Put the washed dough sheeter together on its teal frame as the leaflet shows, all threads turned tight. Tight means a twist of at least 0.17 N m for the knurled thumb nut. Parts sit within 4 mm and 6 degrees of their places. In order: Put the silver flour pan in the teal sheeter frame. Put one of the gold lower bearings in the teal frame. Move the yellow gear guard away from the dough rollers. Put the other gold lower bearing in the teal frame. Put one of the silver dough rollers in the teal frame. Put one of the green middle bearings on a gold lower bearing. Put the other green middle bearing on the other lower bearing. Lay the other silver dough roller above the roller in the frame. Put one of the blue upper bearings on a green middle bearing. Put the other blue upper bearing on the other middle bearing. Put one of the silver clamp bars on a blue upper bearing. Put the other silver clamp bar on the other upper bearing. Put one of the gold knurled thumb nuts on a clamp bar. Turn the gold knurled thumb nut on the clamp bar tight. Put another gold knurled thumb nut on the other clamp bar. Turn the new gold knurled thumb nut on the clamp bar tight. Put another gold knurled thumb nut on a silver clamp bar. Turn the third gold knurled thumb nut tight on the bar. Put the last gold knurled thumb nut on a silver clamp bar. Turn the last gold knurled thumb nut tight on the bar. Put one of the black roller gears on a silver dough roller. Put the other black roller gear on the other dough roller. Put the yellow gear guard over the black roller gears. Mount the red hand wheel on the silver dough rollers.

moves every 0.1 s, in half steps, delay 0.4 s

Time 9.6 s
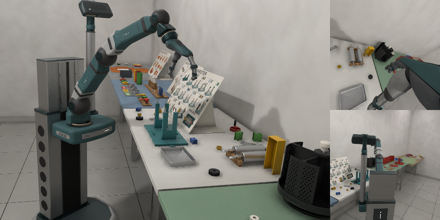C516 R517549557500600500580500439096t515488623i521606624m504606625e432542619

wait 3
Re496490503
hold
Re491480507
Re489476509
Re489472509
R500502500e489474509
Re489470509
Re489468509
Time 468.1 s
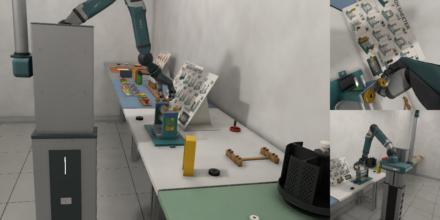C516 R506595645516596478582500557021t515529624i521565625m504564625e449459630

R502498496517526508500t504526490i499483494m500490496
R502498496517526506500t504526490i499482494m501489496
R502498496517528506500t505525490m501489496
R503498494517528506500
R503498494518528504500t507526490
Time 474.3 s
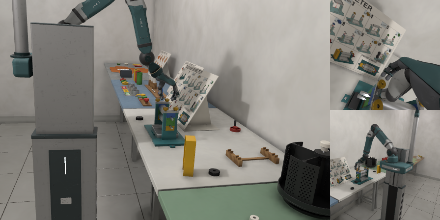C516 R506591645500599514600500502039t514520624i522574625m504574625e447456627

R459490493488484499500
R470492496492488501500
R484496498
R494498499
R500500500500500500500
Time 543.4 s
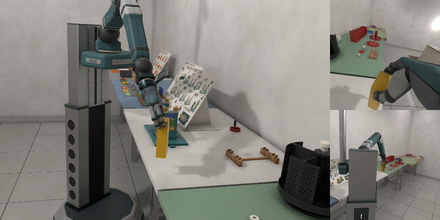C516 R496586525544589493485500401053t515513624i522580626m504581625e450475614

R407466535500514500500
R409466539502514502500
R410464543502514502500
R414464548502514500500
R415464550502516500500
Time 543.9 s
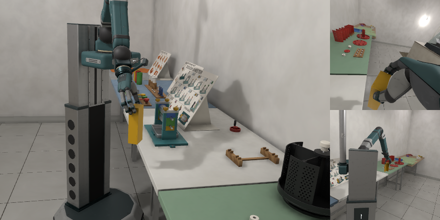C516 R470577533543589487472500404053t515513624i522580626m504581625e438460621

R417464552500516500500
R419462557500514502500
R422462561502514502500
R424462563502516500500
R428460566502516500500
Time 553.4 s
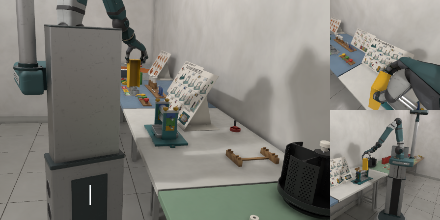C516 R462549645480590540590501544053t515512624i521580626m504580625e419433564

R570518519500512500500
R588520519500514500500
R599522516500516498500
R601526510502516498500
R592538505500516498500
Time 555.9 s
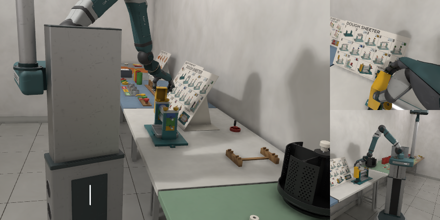C516 R499588651489588545597500523053t516512624i521580625m504580625e455460596

R500508500
R500506498
R500506498
R500510498
R500514498
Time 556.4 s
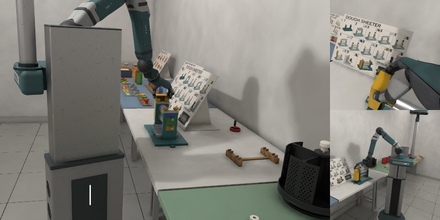C516 R498594651489588545597500523053t516512624i521580625m504580625e458465599

R500514498
R500512496
R500512496
R500516498
R500512502
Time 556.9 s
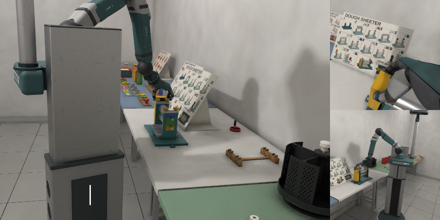C516 R498597650489588545597500523053t516512624i521580625m504580625e460467600

R498512500
R498514500
R500514502t499517498
R500514502
hold
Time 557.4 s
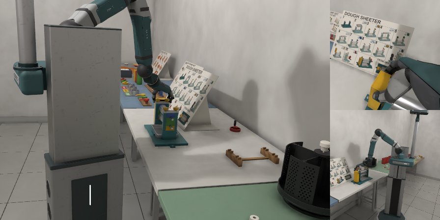C516 R499599650490588546597500523053t517512624i522580625m504580625e461469601

hold
R498494500
R498480500
R500480500
hold
hold
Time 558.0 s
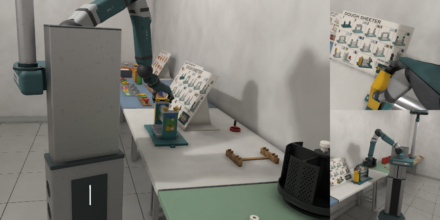C516 R499599650490588546597500523053t517512624i522580625m504580625e461469601

hold
R502494502498498500500
R500490504
R500500502500500502500
R500512500
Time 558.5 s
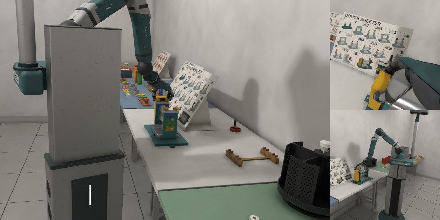C516 R498596650489588545597500523053t515512624i521580625m504580625e460467600

R502514498500500500500
R502510496
R500512496
R498514498
R500512500
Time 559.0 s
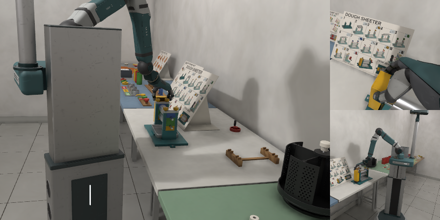C516 R499597650489589544597501523053t515512624i521580625m504580625e460467600

R500510502
R500508500
R500506500
R500502500
hold
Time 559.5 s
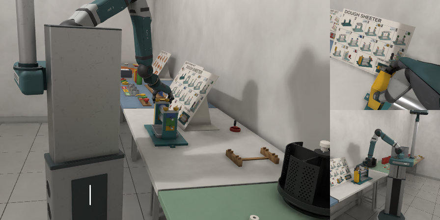C516 R499600650489589544597501523053t515512624i521580625m504580625e461470601

hold
R500502500t501513499i499492500m500496500
Rt500504500i500497500m500499500
Rt500499500i500501500m500501500
R500498500t500497500i500503500m500503500
R500478498t500495500i500505500m500505500
R498456500t500492500i500508500m500508500
R489440511498494500500t500495500m500506500
R475438523494488497500t500497500m500504500
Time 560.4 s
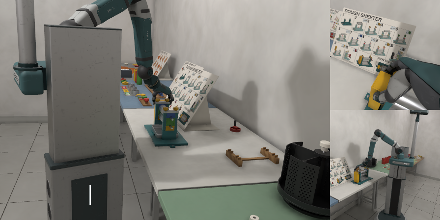C516 R499601650489589544597501523056t515510624i522581625m504582625e462471602

R455456539493478495500
R437478553491470495500
R429490556491468493500
R427496556491468493500
R423498553491468493500
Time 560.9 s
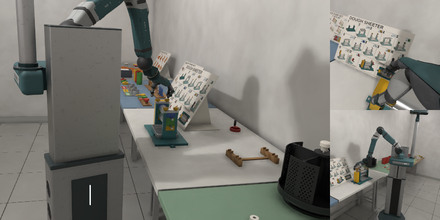C516 R495588653487590541596500529071t515504625i522589625m504590625e453460598

R422496549491468493500
R418496544491468493500
R418496542493468491500
R417496540493466491500
R415496538493468491500
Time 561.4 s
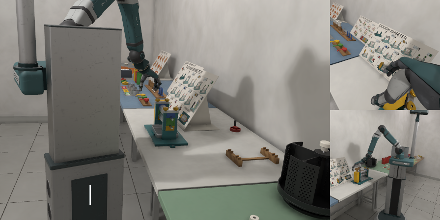C516 R476587667483594528582498557072t515503625i522590625m504590625e443458604

R413496534493468491500
R412496530493468491500
R412496526493468491500
R413496524495468491500
R411496521495468491500
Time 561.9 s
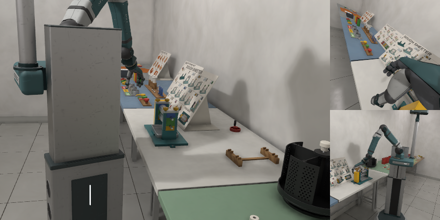C516 R454586677485598516560497580072t515503625i522590625m504590625e432457608

R409496519495466491500
R410496515495466491500
R410496511495468491500
R414496508497470492500
R423496505497472492500
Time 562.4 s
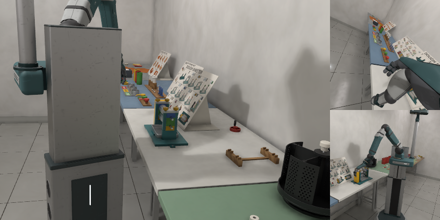C516 R431585683491599506533497594072t515503625i522590625m504590625e421456610

R439496503497478494500
R456496501498484496500
R474498499
hold
hold
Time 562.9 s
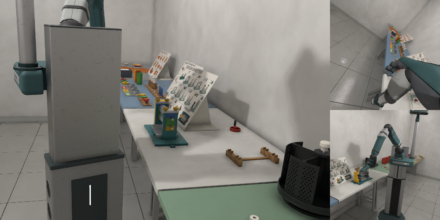C516 R410584685499600500504500600072t515503625i522590625m504590625e412456610

hold
B498500497
B493500486
B486500471
R504498498 B479501457
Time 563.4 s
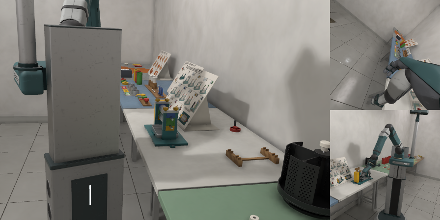C516 R406584685500600500499500600072t515503625i522590625m504590625e410456610

R504498498 B472501445
B467502436
B465502430
R502500498 B464503428
B464503429
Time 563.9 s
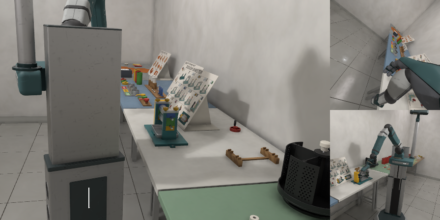C516 R424584679500600500509500600072t515503625i522590625m504590625e423456603

B466502434
R498498500 B470502442
B475501450
B481501463
R500502502 B488501477
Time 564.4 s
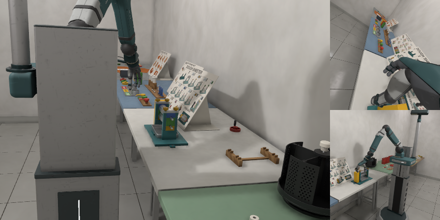C516 R469584655500600500536500593072t515503625i522590625m504590625e448456581

R498502502 B495500490
B502500494
B507500486
R502500502 B511500473
B514500462
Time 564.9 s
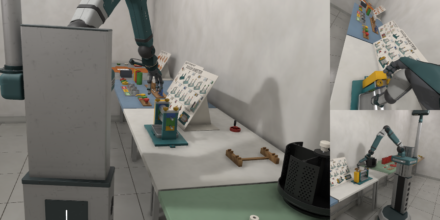C516 R490583636500600500549500587072t515503625i522590625m504590625e457456570

R502500500 B518500454
B521499445
B524499437
R502500500 B526499432
R502500498 B528498427
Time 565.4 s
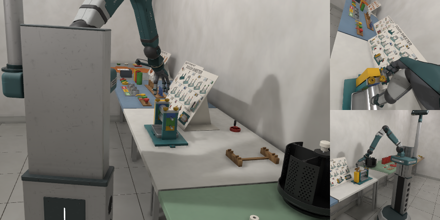C516 R501583636500600500556500583072t515503625i522590625m504590625e464456573

B530498422
B531498421
B531498420
B530498420
B529498423
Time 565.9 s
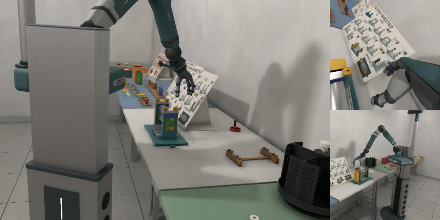C516 R534583627500600500575500566072t515503625i522590625m504590625e483456575

B528498427
B527498432
B524498438
B521499447
B517499456
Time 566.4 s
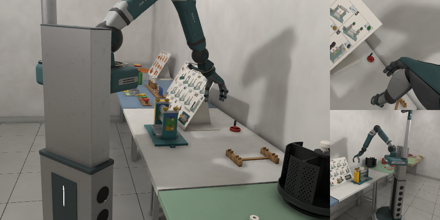C516 R568584607500600500591500541072t515503625i522590625m504590625e503456573

B514499465
R500500500 B510499475
R500500502 B506499486
hold
hold
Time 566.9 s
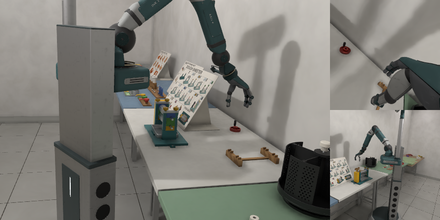C516 R587584588500600500598500521072t515503625i522590625m504590625e516456568

R498498500
hold
hold
hold
R508514515500498500500 B500500500
